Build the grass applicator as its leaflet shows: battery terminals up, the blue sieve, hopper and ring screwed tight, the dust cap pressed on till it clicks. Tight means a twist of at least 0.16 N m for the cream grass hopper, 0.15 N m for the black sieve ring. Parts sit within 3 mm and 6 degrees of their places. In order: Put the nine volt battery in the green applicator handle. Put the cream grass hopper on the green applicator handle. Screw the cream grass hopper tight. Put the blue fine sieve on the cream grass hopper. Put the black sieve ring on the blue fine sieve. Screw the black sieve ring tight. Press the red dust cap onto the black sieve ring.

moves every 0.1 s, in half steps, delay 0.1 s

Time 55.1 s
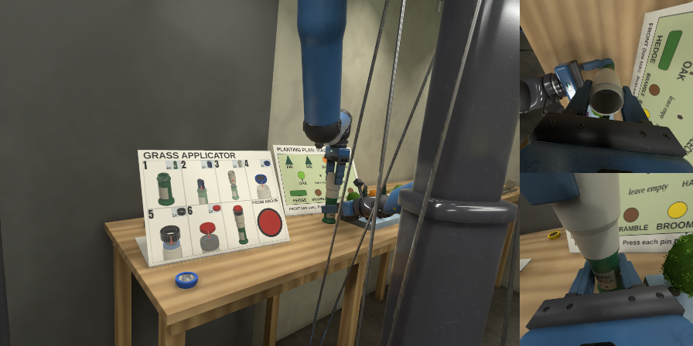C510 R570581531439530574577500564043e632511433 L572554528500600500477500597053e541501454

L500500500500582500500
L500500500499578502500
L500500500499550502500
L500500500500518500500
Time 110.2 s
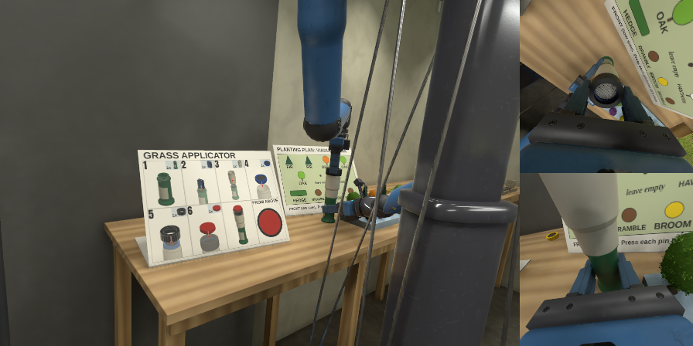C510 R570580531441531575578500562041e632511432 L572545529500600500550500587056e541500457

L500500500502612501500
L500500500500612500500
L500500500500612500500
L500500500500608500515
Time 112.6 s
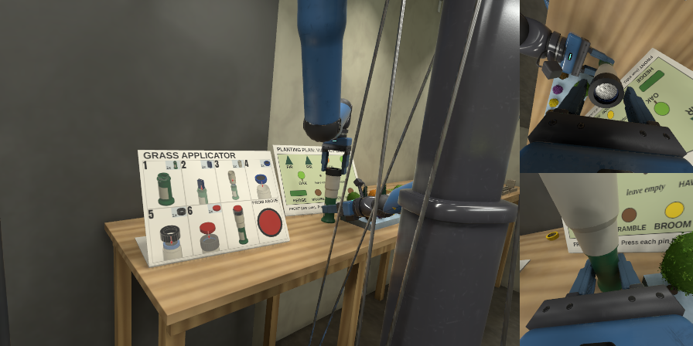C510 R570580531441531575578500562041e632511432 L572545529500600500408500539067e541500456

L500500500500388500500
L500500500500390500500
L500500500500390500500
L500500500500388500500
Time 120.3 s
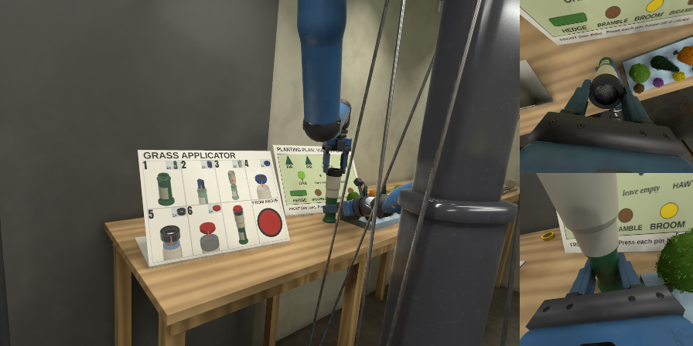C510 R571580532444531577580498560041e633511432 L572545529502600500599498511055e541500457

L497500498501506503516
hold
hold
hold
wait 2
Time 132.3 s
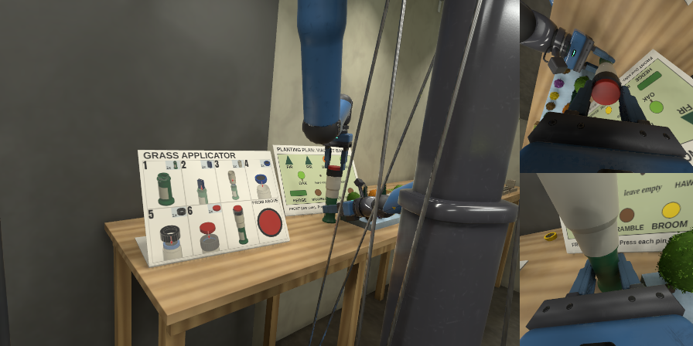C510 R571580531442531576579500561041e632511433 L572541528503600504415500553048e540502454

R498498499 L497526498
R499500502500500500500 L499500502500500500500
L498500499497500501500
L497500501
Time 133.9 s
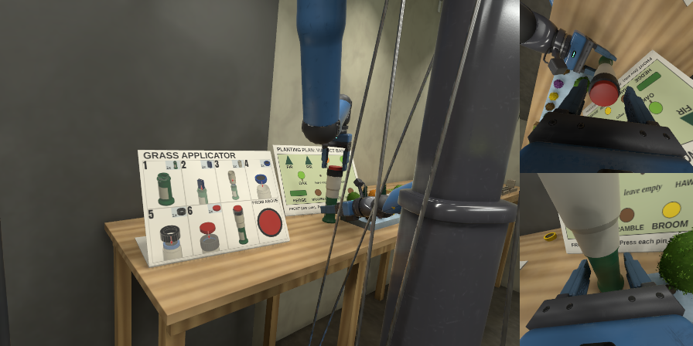C510 R571580532442531576579500561061e633511432 L571541528502600504415500552066e540502454

R521478471 L496462491518500492500
R531470458500500500519 L493454484538500485500
R541468441502500501500 L491452476549500482500
R548468428 L488452468551500479500
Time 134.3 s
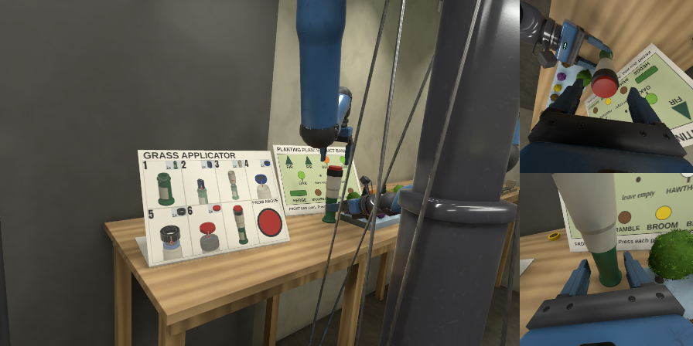C510 R578575522442531576579500561061e638509419 L570531525512595528415495552080e535507441

R550476429 L487458470541500484500
R547486439 L489468475526498492500
R538494455 L494484487512500495500
R526496471498500499500 L498496499504500498500
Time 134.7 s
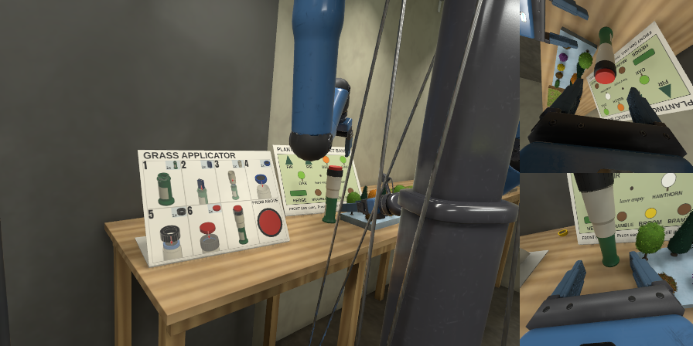C510 R587571509442530576579499561080e641505404 L568524519519586547414491550080e529511426

R514496487
R505498496
hold
hold
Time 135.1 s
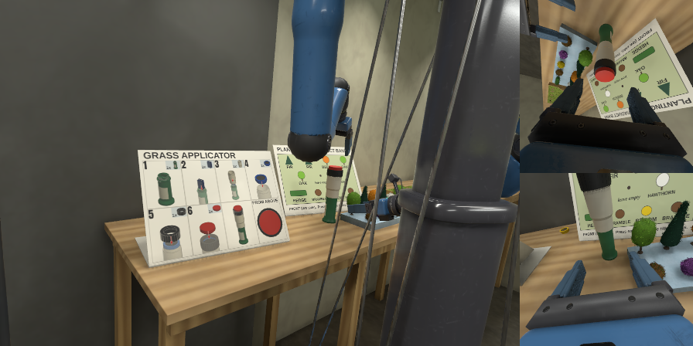C510 R589570507442531575579500561080e640504401 L568524520519586548414492550080e529511426

hold
hold
L500500500
hold
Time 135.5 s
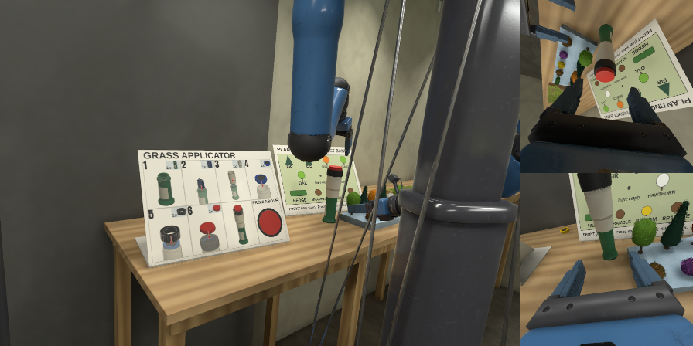C510 R589570506442531575579500561080e640504401 L568524519519586548414492550080e529511426

hold
hold
hold
hold
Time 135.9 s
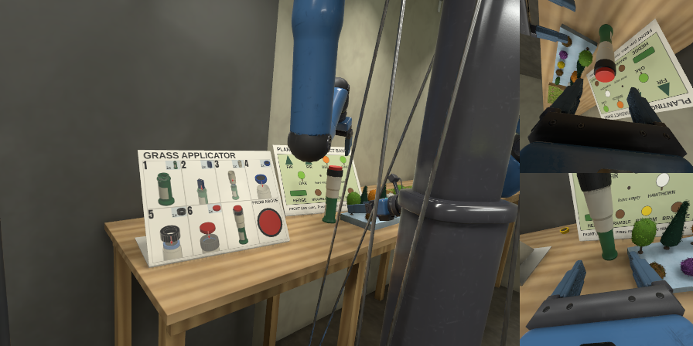C510 R589570506442531575579500561080e640504401 L568524519519586548414492550080e529511426

hold
hold
hold
hold
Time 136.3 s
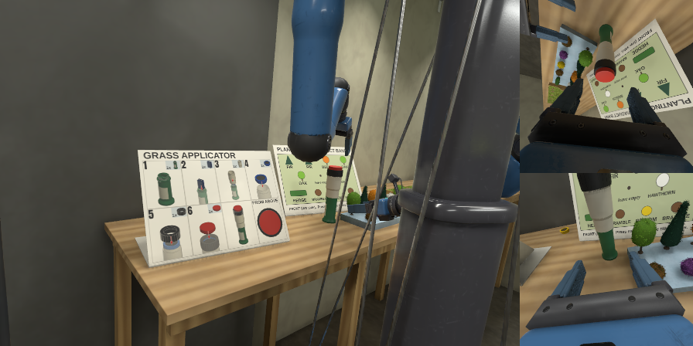C510 R589570506442531575579500561080e640504401 L568524519519586548414492550080e529511426

done
